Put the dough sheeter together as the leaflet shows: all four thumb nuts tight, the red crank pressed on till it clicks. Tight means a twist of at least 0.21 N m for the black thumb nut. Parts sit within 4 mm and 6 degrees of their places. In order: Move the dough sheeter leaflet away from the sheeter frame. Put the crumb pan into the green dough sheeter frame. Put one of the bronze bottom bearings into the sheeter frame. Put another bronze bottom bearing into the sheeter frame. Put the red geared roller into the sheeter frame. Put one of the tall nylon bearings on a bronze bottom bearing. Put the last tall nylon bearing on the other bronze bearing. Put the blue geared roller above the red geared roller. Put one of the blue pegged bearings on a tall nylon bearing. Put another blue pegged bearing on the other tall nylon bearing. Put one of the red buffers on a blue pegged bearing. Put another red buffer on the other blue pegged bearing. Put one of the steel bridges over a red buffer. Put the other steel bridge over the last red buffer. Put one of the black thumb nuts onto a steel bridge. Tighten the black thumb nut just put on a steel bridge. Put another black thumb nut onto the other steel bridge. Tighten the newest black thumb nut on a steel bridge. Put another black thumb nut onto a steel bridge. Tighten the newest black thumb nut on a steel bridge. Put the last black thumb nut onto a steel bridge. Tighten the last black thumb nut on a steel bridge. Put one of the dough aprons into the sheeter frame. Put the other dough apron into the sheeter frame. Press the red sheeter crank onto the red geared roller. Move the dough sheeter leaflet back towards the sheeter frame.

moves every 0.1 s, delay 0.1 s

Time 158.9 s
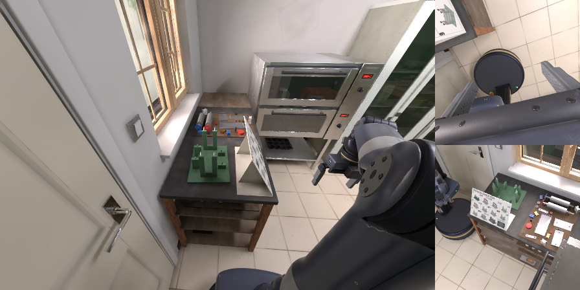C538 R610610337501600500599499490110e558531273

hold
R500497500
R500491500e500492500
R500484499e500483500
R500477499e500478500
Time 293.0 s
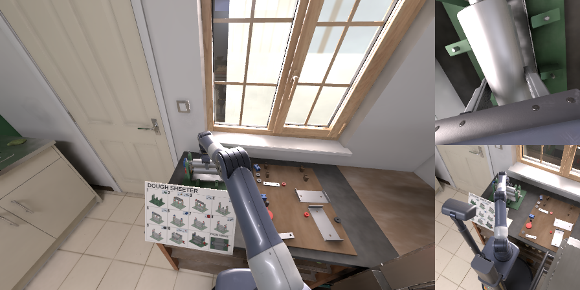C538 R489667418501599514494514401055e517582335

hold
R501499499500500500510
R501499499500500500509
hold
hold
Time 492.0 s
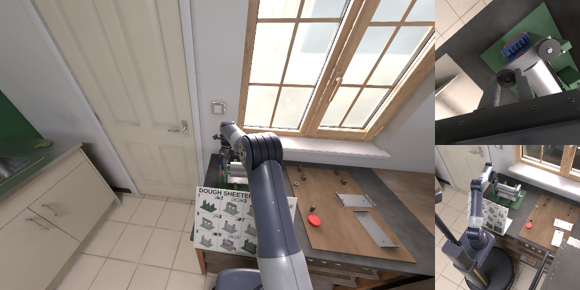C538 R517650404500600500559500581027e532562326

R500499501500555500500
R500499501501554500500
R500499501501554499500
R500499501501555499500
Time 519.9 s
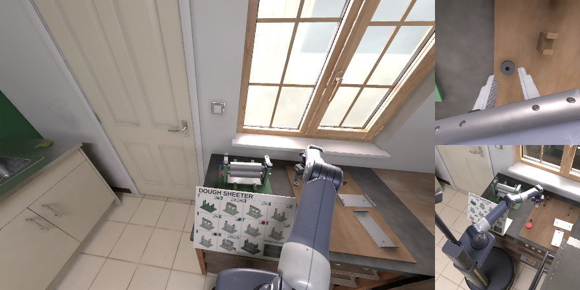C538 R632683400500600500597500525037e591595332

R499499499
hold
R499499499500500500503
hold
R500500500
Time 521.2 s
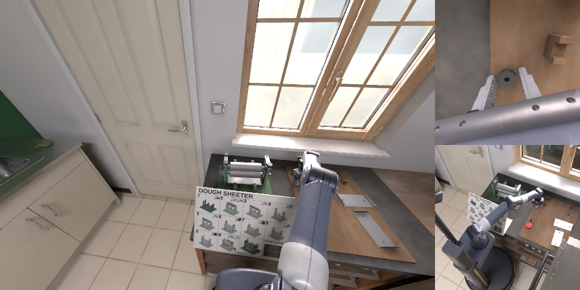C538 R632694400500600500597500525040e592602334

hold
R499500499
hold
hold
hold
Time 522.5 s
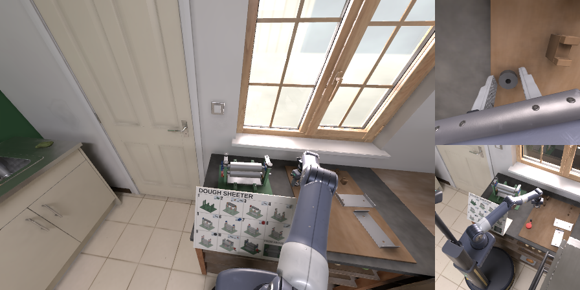C538 R631695400500600500597500525040e592602334

R500499499
hold
hold
hold
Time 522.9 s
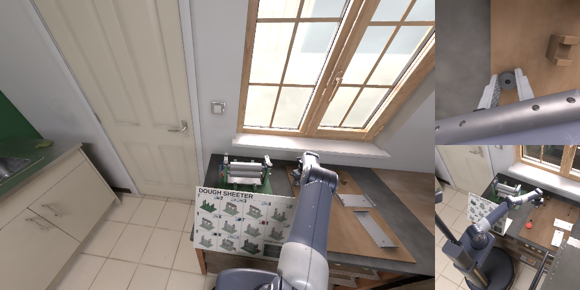C538 R632695400500600501597500525027e592601334

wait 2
R500498499
R500494499
R498486500500498499500
R495477502500494499500
R490471505500487500500
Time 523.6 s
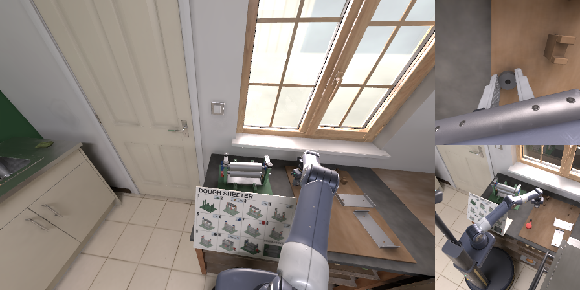C538 R631691401501600501596499527027e590597333

R484467510499478501500
R478465514499469500500
R472467516500462500500
R469469515501459500500
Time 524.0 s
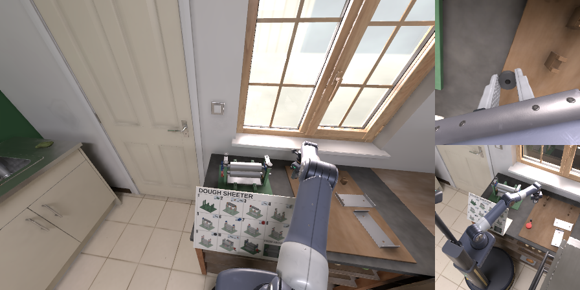C538 R623677406500600500579500561027e585591334

R468470515500458500500
R467469514500457500500
R467471512500458500500
R466469511500458500500
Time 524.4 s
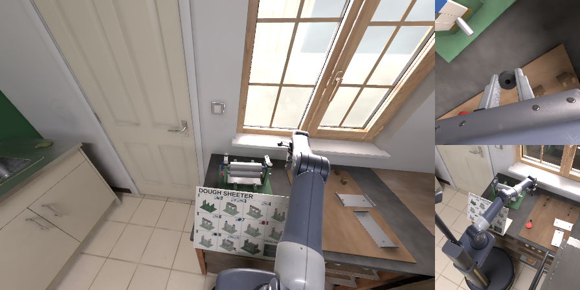C538 R609664412500600500527500596027e577586336

R465469509500457501500
R466470508500457501500
R466470506500458500500
R466472505500459500500
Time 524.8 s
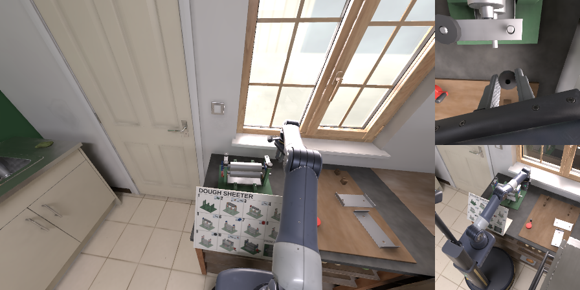C538 R594651417500600500463500593027e568581336

R468477503500462500500
R474484502500468501500
R482494500500478501500
R489503499500487500500
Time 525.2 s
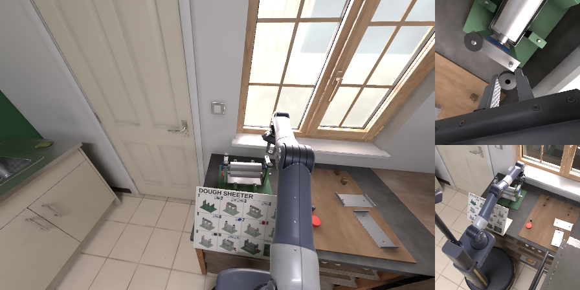C538 R582642418500600500421500562027e563577336

R496507499
R499506499501499500500
R500503499
hold
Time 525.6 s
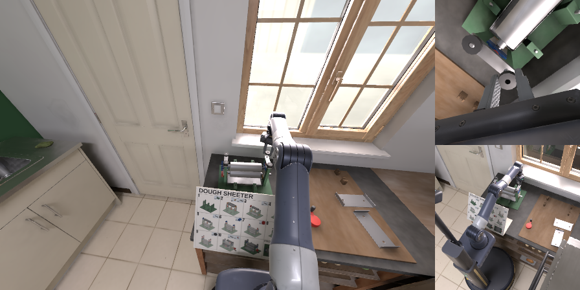C538 R580645418500600500417500555027e562577336

hold
hold
hold
R501499499
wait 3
R501500498
R501501497
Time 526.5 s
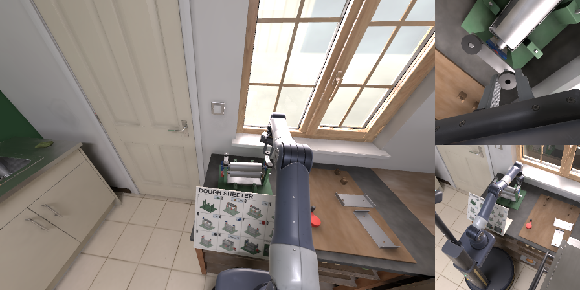C538 R580645418500600500417500555027e562577336

R501502497
R501503497
R501504498
R500504499
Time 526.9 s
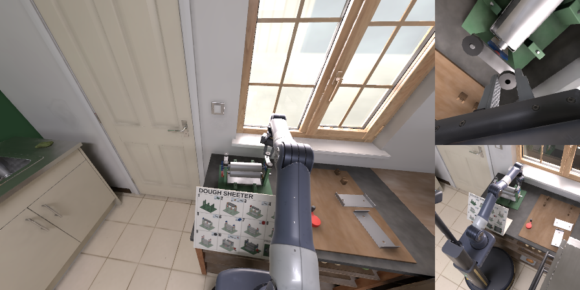C538 R580646418500600500417500555027e562576335

R500505499
R500499499
hold
hold
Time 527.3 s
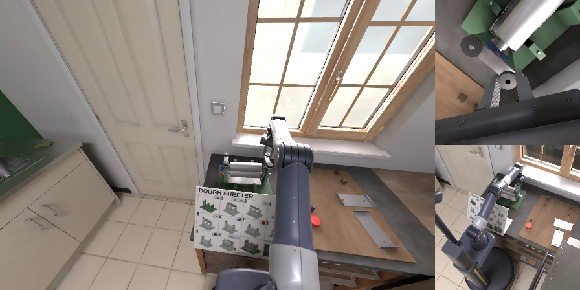C538 R580647418500600500417500555027e562576335

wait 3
R500500499
R500501499
hold
R500501499
R501501499
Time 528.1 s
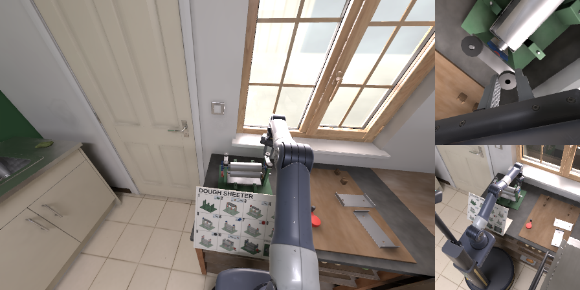C538 R580647418500600500417500555027e562576336

hold
hold
R501499500
R500499500
hold
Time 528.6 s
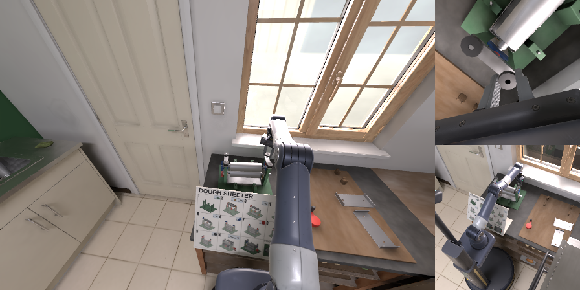C538 R580647418500600500417500555027e563577336

R499499499
hold
R501499498
hold
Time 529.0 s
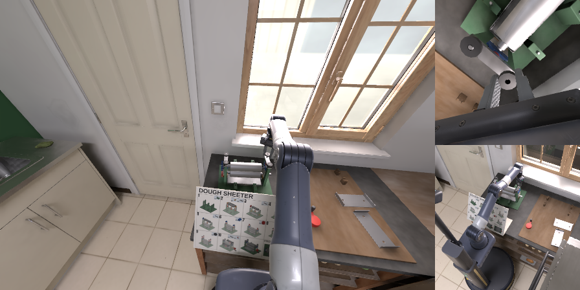C538 R580647418500600501417500555027e562576335

R502499499
R501499500
R501499501
R500499501
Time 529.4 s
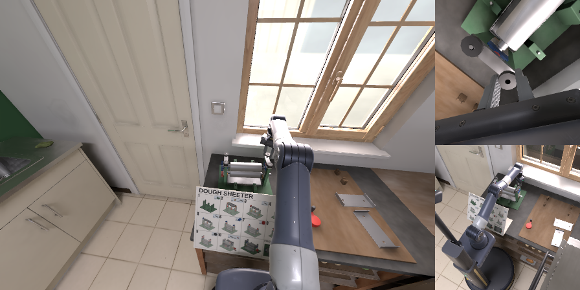C538 R580647418500600500417500555027e563577336

R500499500
hold
hold
R501500499
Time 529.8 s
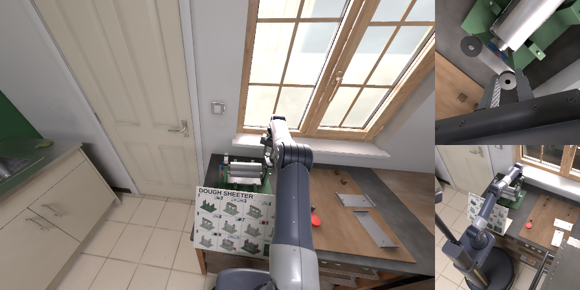C538 R580647418500600500417500555027e562577336

R501501499
R501502499
R500503499
R500504499
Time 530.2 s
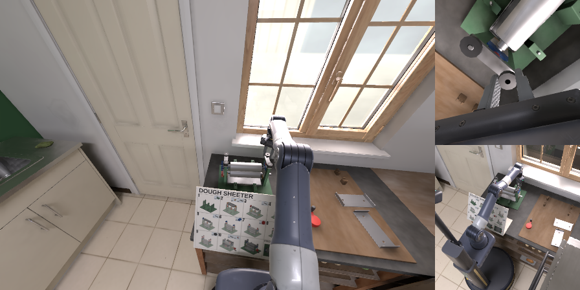C538 R580648418500600500417500555027e562577336

R500504499
R501502499
R500499499
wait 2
R501499499
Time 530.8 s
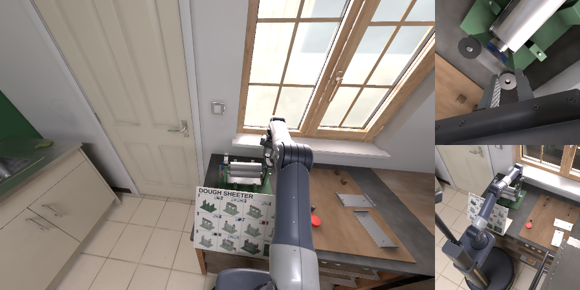C538 R580649418500600500417500555027e562577336

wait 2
R501499500500523500500
R501499500500546500500
R501499500500554499500
R501499499500554499500
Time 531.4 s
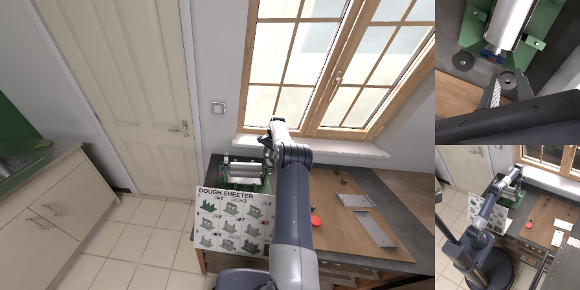C538 R580649418500600500456500590027e562577336

R501499499500555500500
R502499499500555500500
R502499498500554499500
R502499498499554499500
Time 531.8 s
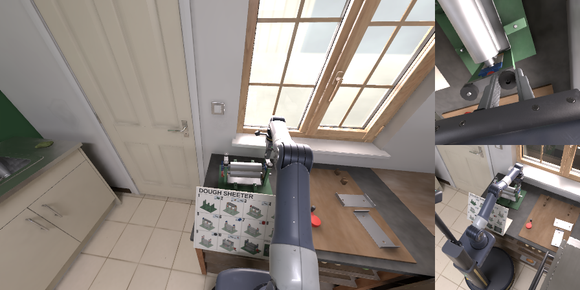C538 R580649418500600501536499593027e562577336

R501499498499554500500
R501499497500555500500
R501499497499555500500
R501499497499555500500
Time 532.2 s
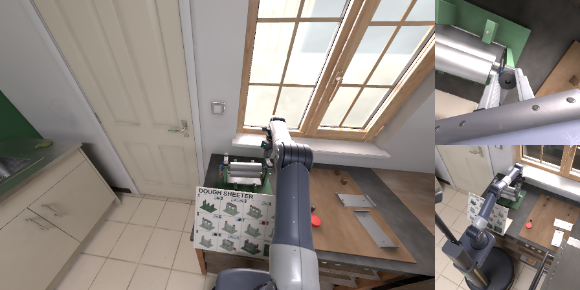C538 R580649418500600501592499538027e562577336

R501499497499554500500
R500499497499555500500
R500499497499554500500
R500499497499554500500
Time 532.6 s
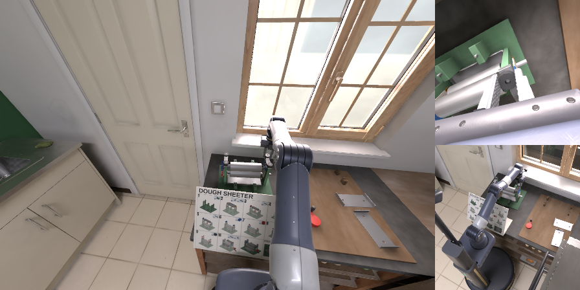C538 R580649418501600501591500459027e562577336

R499499497500554500500
R499499497500555500500
R499499497500555501500
R499499497500555501500
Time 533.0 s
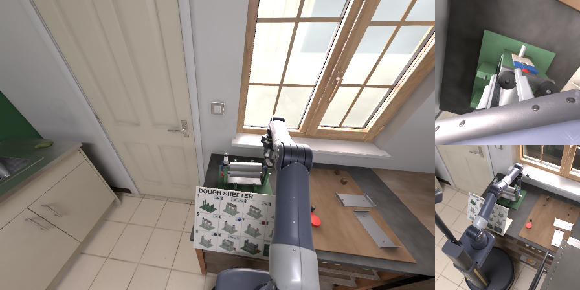C538 R580649418501600501532500405027e562577336

R499499498500554500500
R498499498500553500500
R498499498500554501500
R498499499500555500500
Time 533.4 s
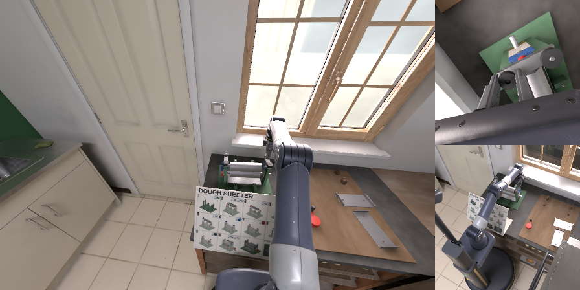C538 R580649418501600500454501411027e562577336

R499499499500554500500
R499499499500553500500
R499499499500554500500
R499499500500551500500
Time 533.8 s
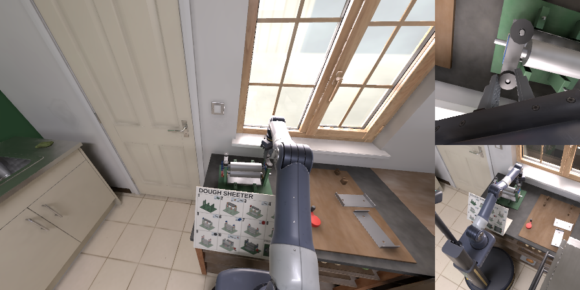C538 R580649418501600500404501473027e562577336

R499499500500531500500
R500499500500510500500
hold
hold
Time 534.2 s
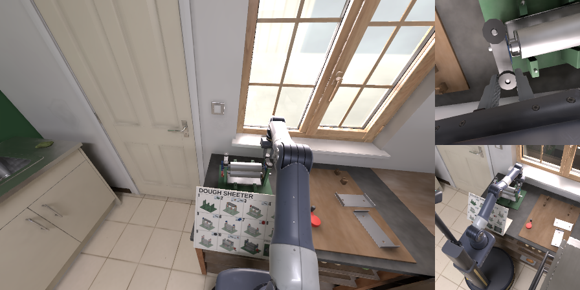C538 R580650418501600500400501501027e562577336

R500499499500500500500
hold
hold
hold
R500499499500500500500
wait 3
R500499499500500500510
hold
hold
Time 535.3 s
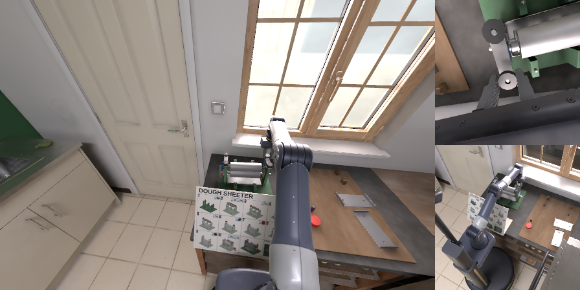C538 R580649418501600500400501501037e562577336

hold
R500499499500494500500
R500499499500473501500
R500500499500452501500
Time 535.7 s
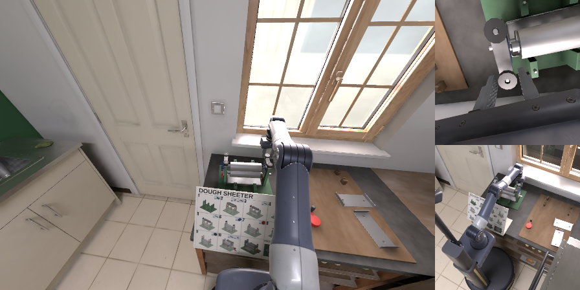C538 R580649418501600500401501484037e562577336

R501500499500443501500
R500499499500441500500
R500499499501442500500
R500499499501441501500
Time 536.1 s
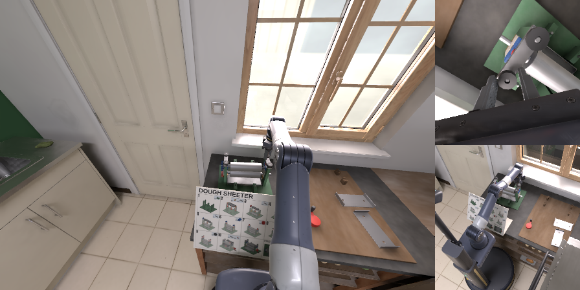C538 R580650418501600500449501414037e562577336

R501499499500441501500
R500499499500442500500
R500499499500442500500
R500499499500442500500
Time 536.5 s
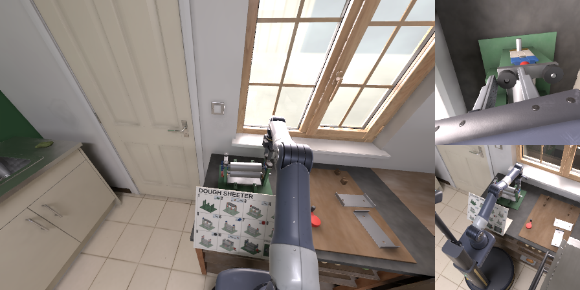C538 R580649418500600500534500406037e562577336

R500500499500441500500
R500499499500441500500
R500499499500441500500
R500499499500442501500
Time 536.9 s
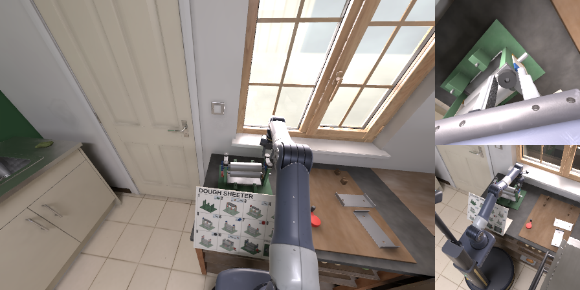C538 R580649418501600500595499468037e562577336

R500499499500442501500
R501499499500442500500
R500500498500442500500
R500500499500441500500
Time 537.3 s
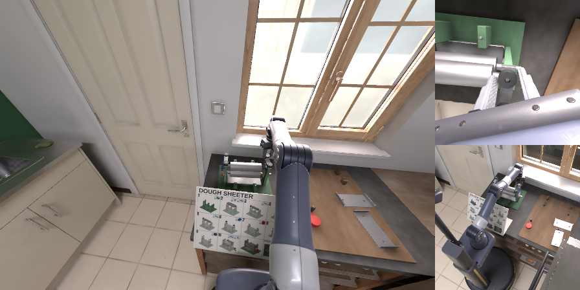C538 R580650418500600500585500552037e562577336

R500499499500441500500
R500499499500442500500
R500499499500442501500
R500499499500441501500
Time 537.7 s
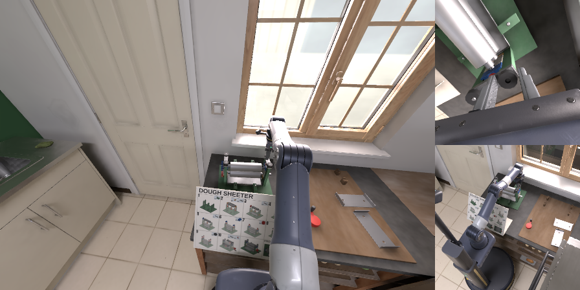C538 R580649418500600500514500599037e562578336

R501499499501441500500
R500499499501441500500
R500499498500442500500
R500499499500447500500
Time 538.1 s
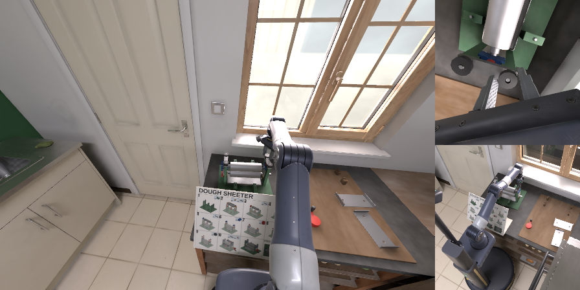C538 R580650418501600500432500573037e562577336

R500499499500468500500
R500499499500490500500
hold
hold
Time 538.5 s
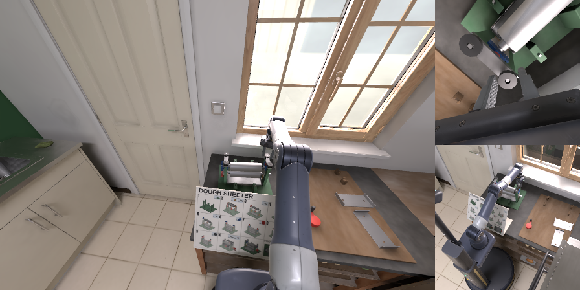C538 R580649418501600500414501551037e562577336

R500500499500500500485
hold
hold
hold
R500499499500505500500
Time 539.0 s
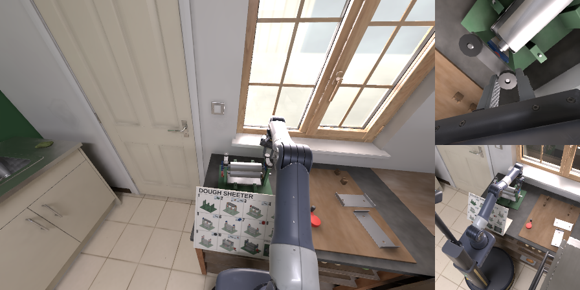C538 R580650418501600500414501551029e562577336

R500499499500525500500
R500499499501545500504
R501499499500553500500
R501499499500555500500
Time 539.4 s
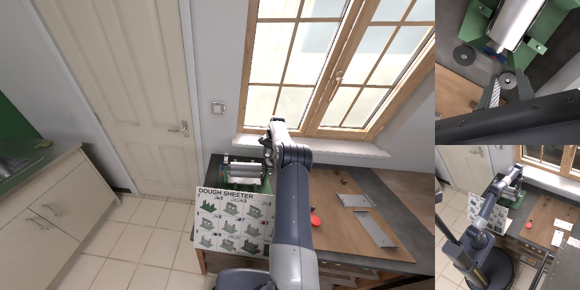C538 R580650418501600500445500584029e562577336

R501499499500554500500
R501499498500554500500
R501499498500555499500
R501499498500555499500
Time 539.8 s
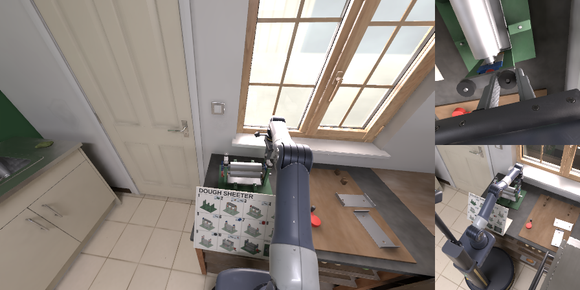C538 R580650418500600500524500597029e562577336

R501499498500554500500
R501499498500554500500
R501499498500555500500
R500499498499555500500
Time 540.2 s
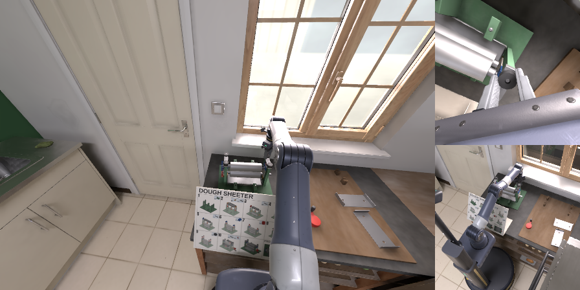C538 R580650418500600501587499549029e563577336

R500499498499555500500
R500499498500555500500
R500499497500555500500
R500499497500554500500
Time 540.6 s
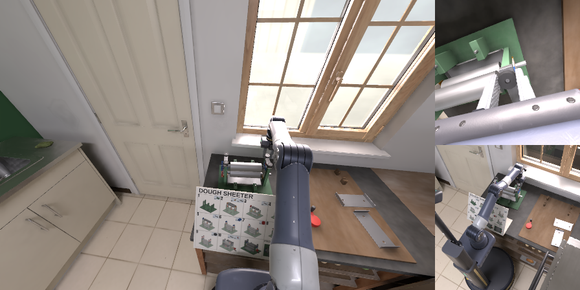C538 R580650418500600501595500469029e562577336

R500499497499555500500
R500499498499555500500
R500499498499554500500
R500499498500554500500
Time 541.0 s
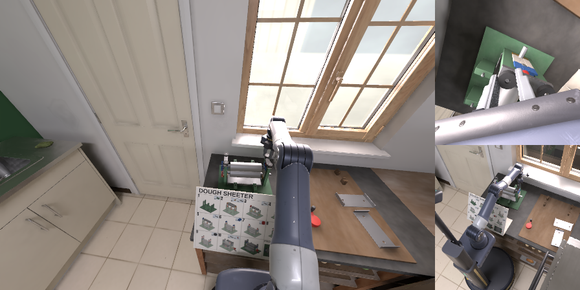C538 R580650418500600500542500409029e563577336

R499499498500555500500
R499499498499555500500
R499499498499555500500
R500499498500554500500
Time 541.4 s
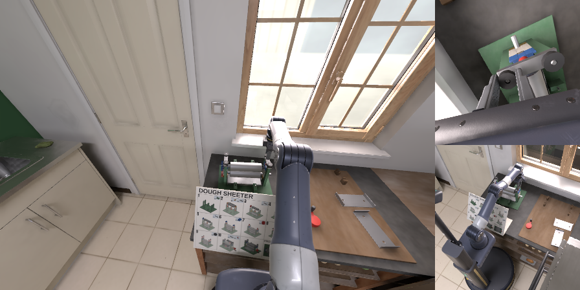C538 R580650418500600500462500407029e563577336

R500499498500554500500
R500499499499555500500
R500499499499554500500
R500499499500549500500
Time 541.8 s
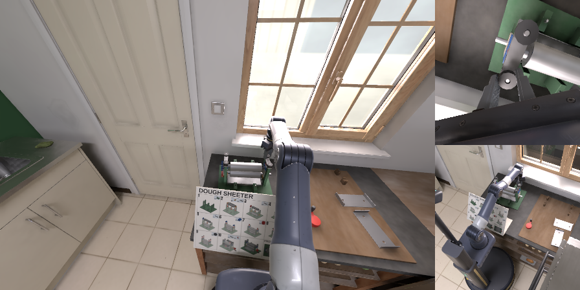C538 R580650418500600500407500464029e563577336

R500499499500530500500
hold
hold
R500499499500500500510
